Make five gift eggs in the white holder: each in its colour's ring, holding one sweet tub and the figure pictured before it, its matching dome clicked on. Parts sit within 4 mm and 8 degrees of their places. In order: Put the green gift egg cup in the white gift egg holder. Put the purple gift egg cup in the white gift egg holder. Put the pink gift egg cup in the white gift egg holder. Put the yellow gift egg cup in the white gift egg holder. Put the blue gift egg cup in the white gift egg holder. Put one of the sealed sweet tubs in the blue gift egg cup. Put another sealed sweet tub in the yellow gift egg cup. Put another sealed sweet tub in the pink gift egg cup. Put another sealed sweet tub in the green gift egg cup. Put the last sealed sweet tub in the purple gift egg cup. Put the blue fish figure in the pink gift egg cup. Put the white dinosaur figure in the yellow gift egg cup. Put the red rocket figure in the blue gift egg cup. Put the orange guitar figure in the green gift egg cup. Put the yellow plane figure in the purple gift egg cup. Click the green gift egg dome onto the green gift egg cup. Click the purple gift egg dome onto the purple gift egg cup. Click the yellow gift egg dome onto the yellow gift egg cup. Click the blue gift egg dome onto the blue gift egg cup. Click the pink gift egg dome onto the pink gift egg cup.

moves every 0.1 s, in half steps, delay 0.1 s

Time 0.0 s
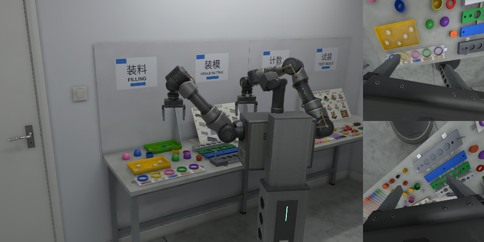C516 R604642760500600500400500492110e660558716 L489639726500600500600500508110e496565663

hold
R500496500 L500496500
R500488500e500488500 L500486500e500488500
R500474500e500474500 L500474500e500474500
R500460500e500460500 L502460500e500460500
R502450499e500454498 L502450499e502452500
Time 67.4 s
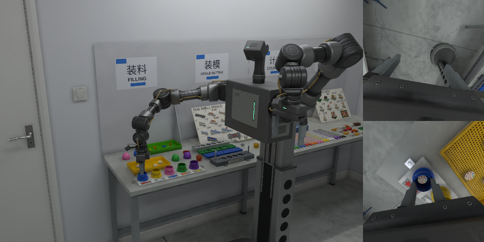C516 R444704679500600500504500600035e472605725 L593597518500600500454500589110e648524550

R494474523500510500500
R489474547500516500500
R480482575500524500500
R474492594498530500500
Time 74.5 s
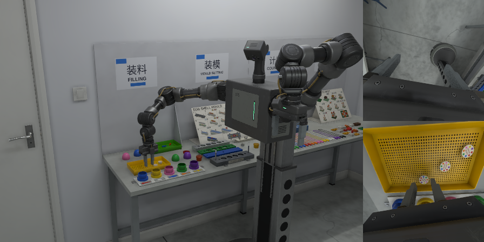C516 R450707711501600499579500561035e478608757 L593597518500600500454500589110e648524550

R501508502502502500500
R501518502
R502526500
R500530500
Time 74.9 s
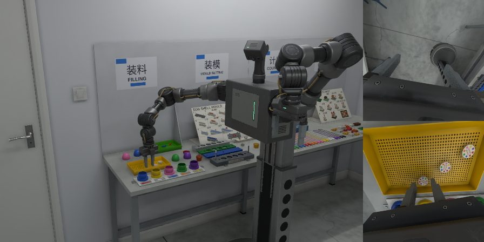C516 R451710711500600500580500561035e478610756 L593597518500600500454500589110e648524550

R500524500
R502516500
R500506500500500502500
hold
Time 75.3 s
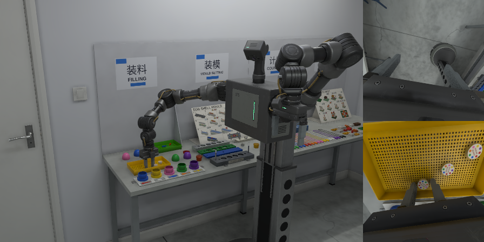C516 R451713711500600500580500561035e478612755 L593597518500600500454500589110e648524550

hold
R500500500500500500488
hold
hold
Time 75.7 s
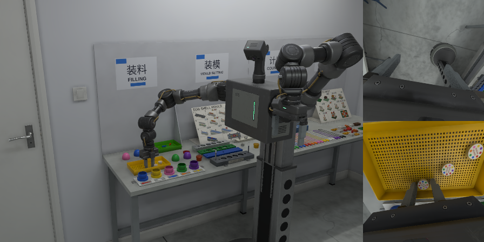C516 R451713711500600500580500561025e478612755 L593597518500600500454500589110e648524550

hold
R500498500
R500488500
R500474500
R500458498
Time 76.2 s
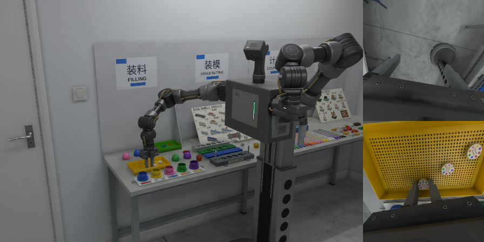C516 R451711712500600500580500561025e478610756 L593597518500600500454500589110e648524550

R507450497
R525450489
R550458481
R575470468
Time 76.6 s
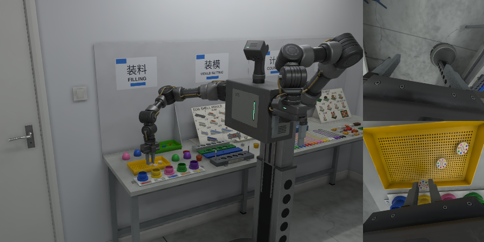C516 R455702710499600500580500561025e478606759 L593597518500600500454500589110e648524550

R592478460
R600488458e495500486
R597498461e492504480
R580510467
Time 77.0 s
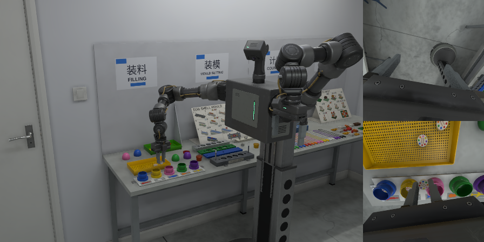C516 R474699702499600500580501561025e478606757 L593597518500600500454500589110e648523549

R559520475
R530526487
R511524496
R502516500
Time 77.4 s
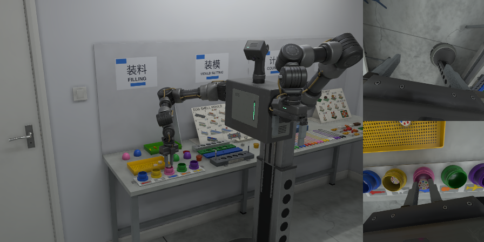C516 R482703699500600500580500561025e477610753 L593597518500600500454500589110e648524549

hold
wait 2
R500500500500500500510
hold
hold
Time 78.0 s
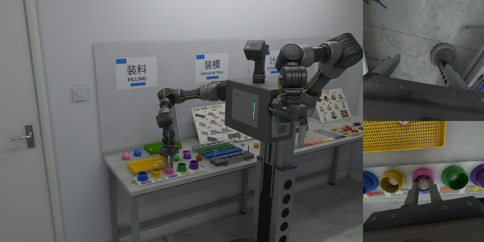C516 R482704699500600500580500561025e477610753 L593597518500600500454500589110e648524549

hold
hold
R500490502500498500500
R497480505
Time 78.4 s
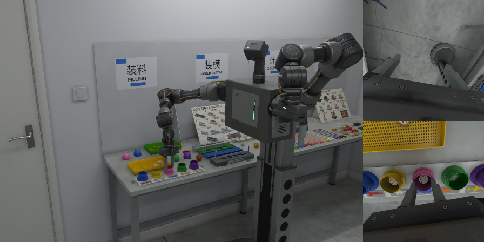C516 R482704699500600500580500561035e477610754 L593597518500600500454500589110e648524549

R483474519
R469478536
R450488556
R437498574
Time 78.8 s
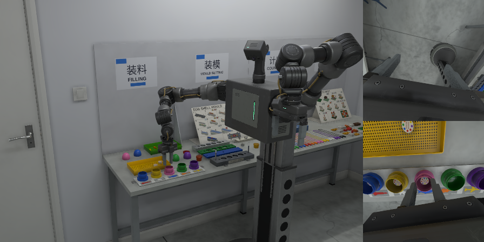C516 R478700703500600500579500561035e479607760 L593597518500600500454500589110e648524549

R429510582
R432518580e522492546
R440524570500500500500
R452526554
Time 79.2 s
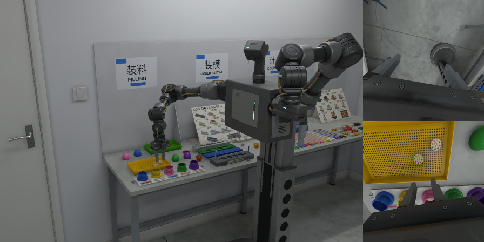C516 R464702719500600500579500561035e483605770 L593597518500600500454500589110e648524549

R469526536
R483522521
R494512507
R498504501
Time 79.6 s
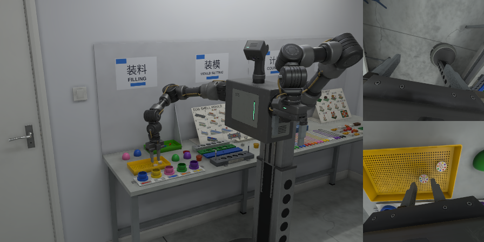C516 R459707725500600500579500561035e484607771 L593597518500600500454500589110e648524550

hold
hold
R502508500
R502516500
R502526500
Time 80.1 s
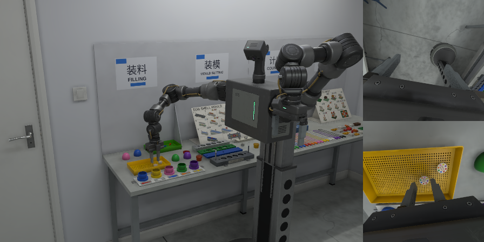C516 R459708725500600500579500561035e484608771 L593597518500600500454500589110e648524550

R502528499
R502524499
R502516500
hold
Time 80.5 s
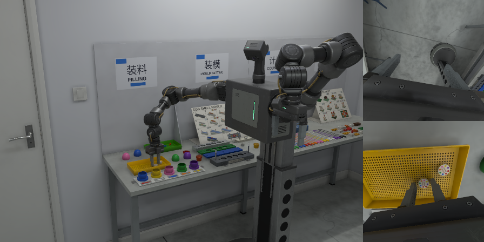C516 R459713725500600500579500561035e484610769 L593597518500600500454500589110e648524550

hold
hold
R500500498500500500488
hold
hold
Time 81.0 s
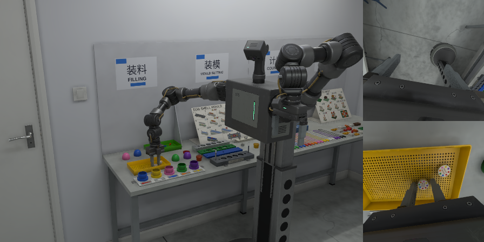C516 R459713725500600500579500561027e484610769 L593597518500600500454500589110e648524550

hold
R500492500
R500480500
R500464500
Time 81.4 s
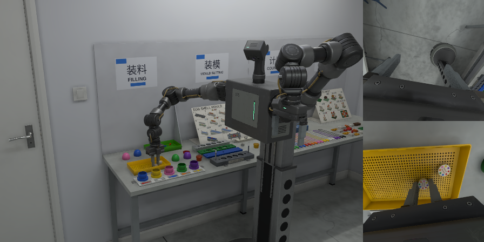C516 R459712725500600500579500561025e484610770 L593597518500600500454500589110e648524550

R502452500500498500500
R518450494500494500500
R545454482500486500500
R573464470500478500500
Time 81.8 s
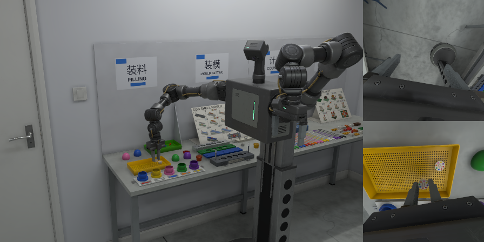C516 R463703724500600500576500565025e485605773 L593597518500600500454500589110e648524550

R591470462500472500500e498486500
R602478458500470498500
R607484457500470498500
R607494457500470498500
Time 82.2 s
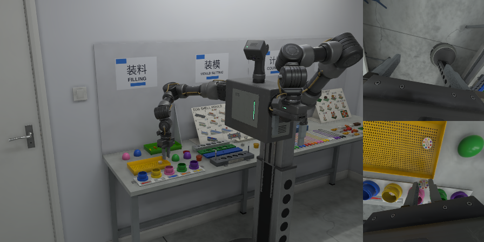C516 R482698716500600500562500578025e484604771 L593597518500600500454500589110e648523549

R600502458500472500500e473506448
R584512464500476500500e471504440
R559520475500480498500
R534528487500488498500
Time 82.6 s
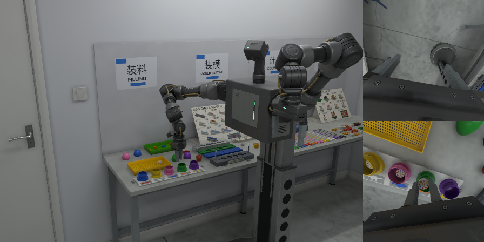C516 R499699709500600500548500588025e479606761 L593597518500600500454500589110e648524550

R515530495
R504524501
hold
hold
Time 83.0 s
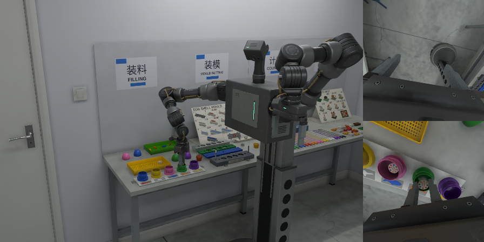C516 R500704709500600500546500589025e479610759 L593597518500600500454500589110e648524550

hold
hold
hold
R500500502500500500510
hold
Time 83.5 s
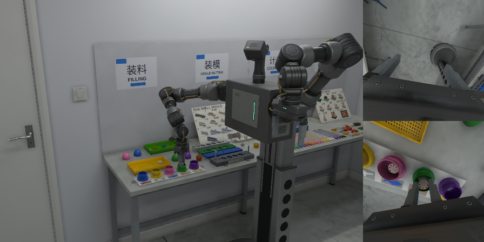C516 R500704708500600500546500589025e479610759 L593597518500600500454500589110e648524550

hold
hold
R500494500
R500484500500498500500
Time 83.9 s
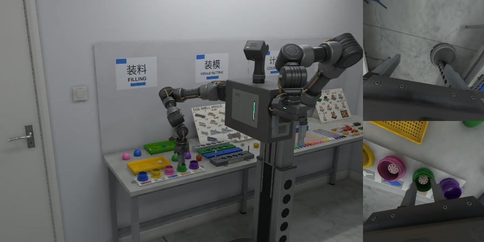C516 R500704709500600500546500589035e479609760 L593597518500600500454500589110e648524550

R490476508500494500500
R474474523500488500500
R453478540500482500500
R433488556500478500500
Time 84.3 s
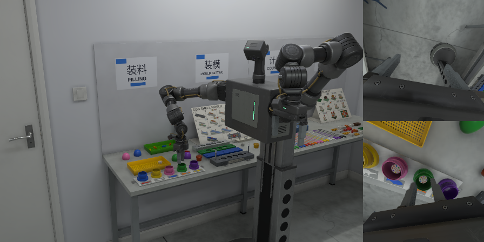C516 R497699711500600500541500591035e481605766 L593597518500600500454500589110e648524550

R420498567500474500500
R413504572500472500500e538482566
R416510570500472500500e531484551
R418516569500472500500e526490539
